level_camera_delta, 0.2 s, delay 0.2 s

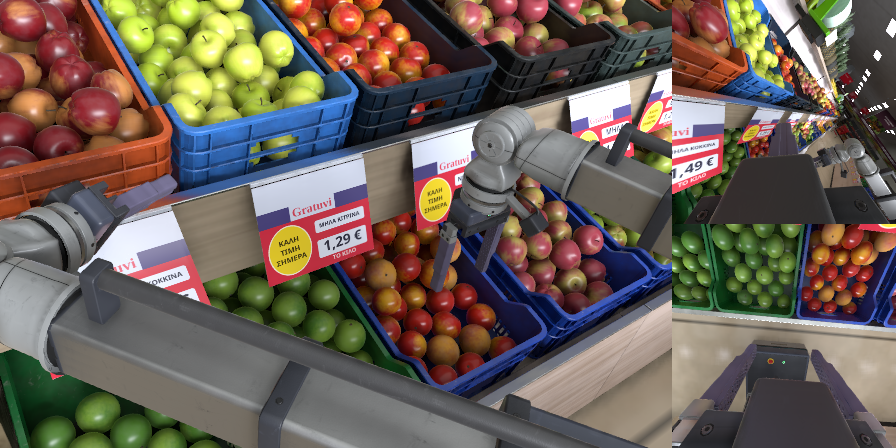R 246 598 640, 0 100 0, 84 0 54, 80. L -157 409 545, 41 21 89, 55 -83 -7, 0. Camera 1462, 6 63 77, 100 -10 0

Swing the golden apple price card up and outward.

R499548500 L500546500502500499500
